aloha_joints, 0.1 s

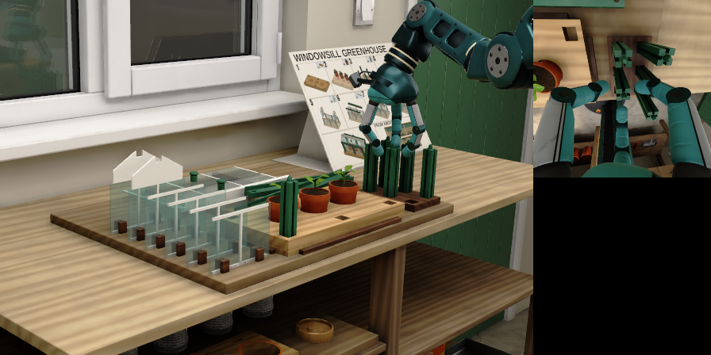R joints 63 41 65 33 -96 103, 356 -455 1032, -8 -9 -99, -94 -32 11, 42, tips 0 -30 153, 26 15 153, -25 14 152. Torso joints 832. Base. Camera 534 1150 1380, 4 -97 -25, -100 -5 3
[1.107, 0.708, 1.142, 0.581, -1.682, 1.803, 0.28, 0.000, -0.030, 0.153, 0.026, 0.015, 0.153, -0.025, 0.014, 0.152, 0.832, 0.000, 0.000, 0.000]

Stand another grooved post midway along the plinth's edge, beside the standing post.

[1.110, 0.700, 1.110, 0.580, -1.644, 1.780, 0.29, 0.000, -0.030, 0.153, 0.026, 0.015, 0.152, -0.024, 0.014, 0.152, 0.832, 0.000, 0.000, 0.000]
